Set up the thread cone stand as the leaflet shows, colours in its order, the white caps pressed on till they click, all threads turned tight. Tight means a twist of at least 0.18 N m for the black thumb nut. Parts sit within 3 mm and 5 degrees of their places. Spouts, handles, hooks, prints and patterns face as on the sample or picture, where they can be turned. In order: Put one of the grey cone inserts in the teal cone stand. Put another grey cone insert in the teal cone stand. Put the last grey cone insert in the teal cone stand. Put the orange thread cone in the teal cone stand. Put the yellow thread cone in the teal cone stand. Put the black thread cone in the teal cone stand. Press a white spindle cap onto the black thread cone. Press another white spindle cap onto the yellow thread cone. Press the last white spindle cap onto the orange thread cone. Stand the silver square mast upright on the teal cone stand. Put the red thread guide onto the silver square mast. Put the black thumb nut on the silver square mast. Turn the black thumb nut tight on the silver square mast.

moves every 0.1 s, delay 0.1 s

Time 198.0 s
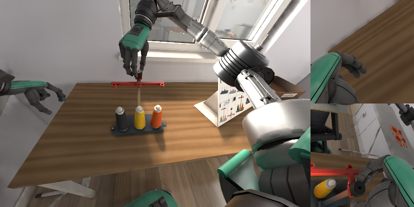C544 R488547338500600500457500410036t515521625i524573626m506572625r490541565l479539559e560525319 L406583323523597500497500400058t515490625i524417626m506417626r490460566l478460559e382540215 E472534

hold
hold
R499500499500500500500
R499501500
hold
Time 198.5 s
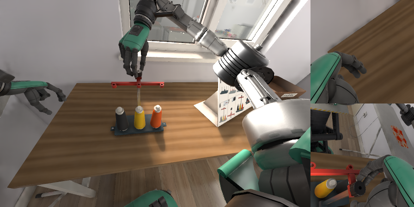C544 R488547338500600500456500410036t515521625i524573626m506572625r490540566l479539559e560525319 L406583323523597500497500400058t515490625i524417626m506417626r490460566l478460559e381540215 E472534

hold
hold
R501499497
R502499495
R502500496
hold
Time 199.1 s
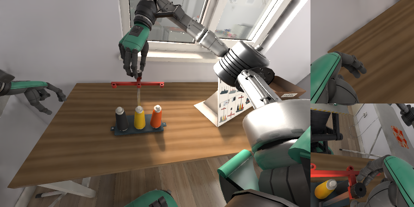C544 R488547337500600500456500410036t515521625i524573626m506572625r490540566l479539559e561526319 L406583323523597500497500400058t515490625i524417626m506417626r490460566l478460559e381540215 E472534

hold
hold
R500499500500502500500t500506500i500494500m500495500
R501499500500506500500
R501499500500515500500t500506500i500493500m500495500e515498497
R500500500500525500500t500501500i500498500m500499500
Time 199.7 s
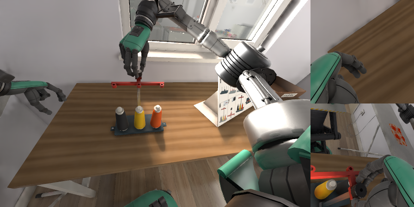C544 R489547337500600500448500415026t515526625i524567626m506568625r490540566l479539559e564526319 L406583323523597500497500400058t515490625i524417626m506417626r490460566l478460559e381540215 E472534

R500499500500539501500t501511497i499494498m500495498r500500499
R501500500500551501500t503522493i498489496m499490496r500500497l500500498e546500486
R501499500500557501500t503528490i498486496m499486495l501500497
R500498499500558501500t504525491i498488496m499487495r500500497
R500498499500558501500t504525491i498487496r500500497l501501497
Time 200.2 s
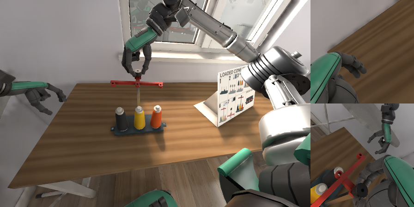C544 R488547337501600500403501474020t514530624i523564625m506566625r490540563l479539557e579526314 L406583323523597499497500400058t515490625i524417626m506417626r490460566l478460559e381541215 E472534

R500498499500559501500t504523492i499489496m500489496
R499498500500559501500t504520493i499490497m500490496r500500497l500500498e509488493
R499498500500558501500t503518495i499491498m500491497r500501497l500500498
R499498500500558501500t503516495i499493498m500492497
R499498500500559500500t503514496m500493498r500501498l500501498e472479510
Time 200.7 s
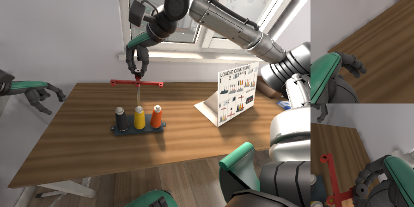C544 R488547337500600499435501576021t514529624i524564625m506566625r490541558l479540553e586520309 L406583323523597500497500400058t515490625i524417626m506417626r490460566l478460559e381540215 E472534

R499499500500559500500t503512497i499494498m500494498r500501498
R500498500501555499500t502510497i499495498
R500498500501536499500m500495498r500501499l500501499
R500498500501515499500t502509498i499495499r500501499
Rt502513497i498494499m500494498
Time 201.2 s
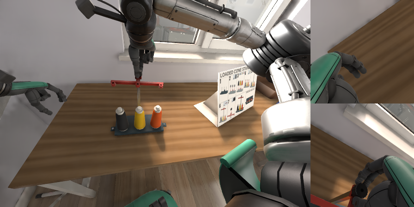C544 R488547337499600500503500600022t514529624i524564625m506566625r490542557l478541551e572513314 L406583323523597499497500400058t515490625i524417626m506417626r490460566l478460559e382540215 E472534

Rt503516495i498492498m500492497r499501499
hold
Rt503515496
hold
R500498499t502513497
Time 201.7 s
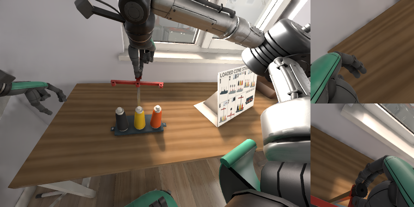C544 R488547337500600500503500600021t514529624i524564625m506566625r489543556l478542551e572513314 L406583323523597500497500400058t515490625i524417626m506417626r490460566l478460559e381540215 E472534

Rm500493498
Ri499493498
Rt502512497i499494498m500494498
Rt502511497
Rt501506499i500497499m500497499
R501498499500498500500t500501500i500500501m500499500
R501498499500490500500t500499500i500501500m500501500e510501497
R501499500500480500500t500499500i500502500m500502500
R500500500500467500500t500498500m500502500
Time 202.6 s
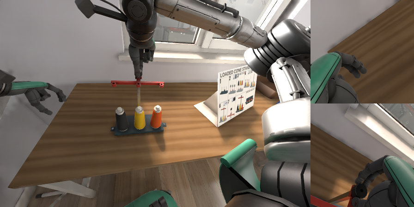C544 R488547337500600500489500599025t514527625i524566626m506567626r489543556l478542551e575514313 L406583323523597500497500400058t515490625i524417626m506417626r490460566l478460559e381541215 E472534

R501500500500454499500t500498500i500503500m500503500e534515489
R501500499500446499500t500495500i500505500m500505500r500500503l501498502
R501499500500442500500i500505500m500503500r500499504l501498503
R500499500500442501500t501497500r500498507l501498505
R500500500500442501500l500499504
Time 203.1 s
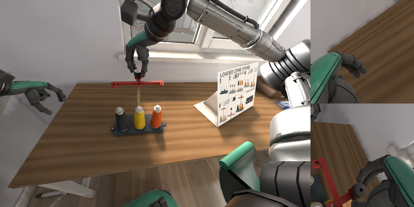C544 R488547337501600500414501552035t514522625i524572626m506572626r490541560l479539554e588522309 L406583323523597500497500400058t515490625i524417626m506417626r490460566l478460559e381540215 E472534

R500500500500442500500r500501503e492507506
R500500500500441500500r500500502l500500502
R501500499500441500500r500500502
R501501499500441500500l501500502
R500501499500441500500r500500502e454500517
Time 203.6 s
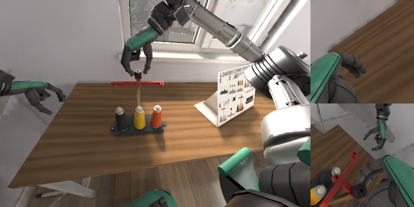C544 R489547337500600500412500453035t515522625i524572626m506572626r490541565l478539558e577526315 L406583323523597500497500400058t515490625i524417626m506417626r490460566l478460559e381540215 E472534

R499501499500441499500r500499501
R499500499500454499500l500500501
R500500499500476499500
hold
hold
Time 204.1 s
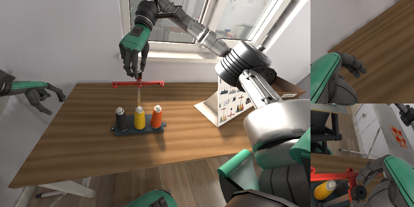C544 R489547336500600499456499410035t515522625i524572626m506572626r490540566l478539560e561525319 L406583323523597500497500400058t515490625i524417626m506417626r490460566l478460559e382540215 E472534

hold
hold
hold
R499500500
R500501500
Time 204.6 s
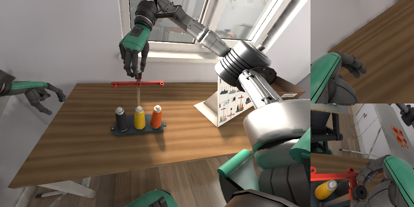C544 R489547337500600500456500410035t515522625i524572626m506572626r490540566l478539560e561525319 L406583323523597500497500400058t515490625i524417626m506417626r490460566l478460559e381540215 E472534

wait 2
R500499500
hold
R499499502
R497500503
hold
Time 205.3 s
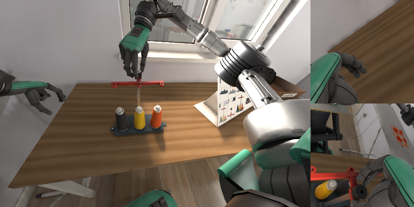C544 R488547337500600500456500410035t515522625i524572626m506572626r490540566l478539560e560525319 L406583323523597500497500400058t515490625i524417626m506417626r490460566l478460559e381540215 E472534

R499500501
hold
hold
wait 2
Rt500507500i500494500m500494500
R500499499500501500500t500511500i500489500m500489500
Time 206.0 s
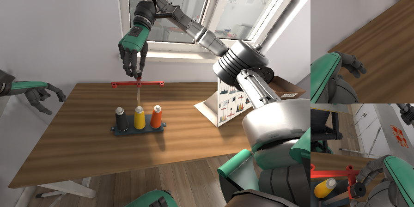C544 R488547338500600500456500410035t515522625i524572626m506572626r490540566l478539560e560525319 L406583323523597500497500400058t515490625i524417626m506417626r490460566l478460559e381540215 E472534

R500499499500502500500t500507499i499496500m500496499l501500499
R500499500500503500500t501515496i499493498m500494497r500500497l501501498
R500500500500504500500t502523492i498490496m500492496l501500497
R500499500500507500500t502519493r500500497l501500497
R501499500500514501500t502514496i499491498m500494498r500500497l501500498
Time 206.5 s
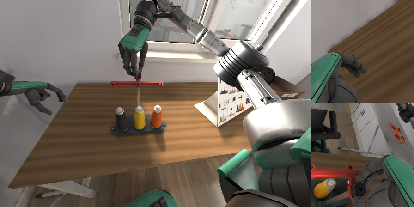C544 R488547338500600500452500412021t515530624i524567626m506565625r490540564l479539558e561525319 L406583323523597500497500400058t515490625i524417626m506417626r490460566l478460559e381540215 E472534

R501499500500523501500l501500498e523499496
R501499500500537500500r500500497l500500498
R501499500500550500500i498491497l500500498
R500499500500556501500t503517495i498490497m499493498r500501497l500500498e546498483
R500499500500558501500t503519494i498489497m499492497l500501498
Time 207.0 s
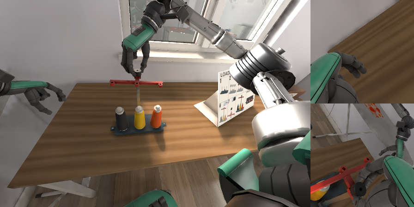C544 R488547338501600500410501456021t514529624i524566625m506565625r490540560l479539554e579525314 L406583323523597500497500400058t515490625i524417626m506417626r490460566l478460559e381540215 E472534

R500498500500558501500t503522492i498488496m500491496r500501498
R500498499500558501500r500501498l500501499
R499499499500558501500t504523492i498486496m500490496l500501499e511488492
R499498500500558501500r500501499
R499498500500558501500
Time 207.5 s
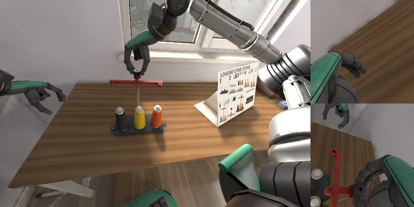C544 R488547338500600499416501554020t514530624i525566625m506564624r490541557l478541552e587521309 L406583323523597500497500400058t515490625i524417626m506417626r490460566l478460559e381540215 E472534

R499499500500559501500e473480509
R498499500500559500500r500501499l500501499
R499498500500555499500
R499498500500536499500
hold
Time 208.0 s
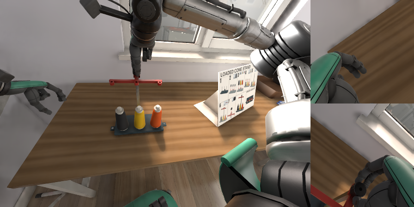C544 R487547338499600500497500600020t514530624i525565625m506564624r490542556l478542551e572512314 L406583323523597500497500400058t515490625i524417626m506417626r490460566l478460559e381540215 E472534

R501499499500503499500t504520493i497488496m500492497r499501500
Rt504516495i497490497m500494498
hold
hold
R500499500t503517495
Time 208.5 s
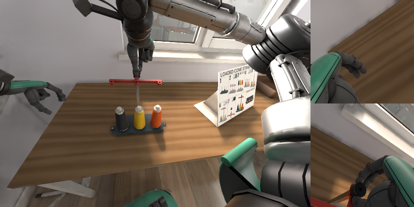C544 R487547338500600500503500600021t515529624i524566626m506564625r490543556l478542551e571511314 L406583323523597500497500400058t515490625i524417626m506417626r490460566l478460559e381540215 E472534

R501498500
hold
hold
hold
R500499500500498500500t501509498i499495499m500497499
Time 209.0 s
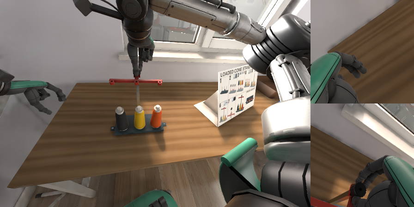C544 R488547338500600500503500600021t515529624i524566626m506564625r489543556l478542551e571511314 L406583323523597500497500400058t515490625i524417626m506417626r490460566l478460559e381540215 E472534

R500499500500495500500t499500500i500499500m500499500
R500499499500486500500t500499500i500501500m500501500
R501499499500475500500t500499500i500502500m500502500e522506494
R501499500500460500500t500499500i500502500m500503500
R501499500500448500500t500498500i500503500m500503500
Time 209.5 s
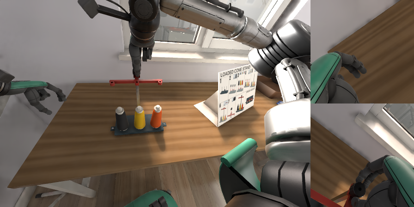C544 R487547338501600500469501595026t515527624i524569626m506566625r489543556l478542551e579515312 L406583323523597500497500400058t515490625i524417626m506417626r490460566l478460559e381540215 E472534

R501500500500443500500t500495500i500504500m500505500r500498504l501498503
R500500500500442501500r500499503l500499503e523516492
R500500500500442501500r500498507l501498506
R500500500500442501500m500502501r500500504l500499503
R501500500500441500500m500501500r500500504
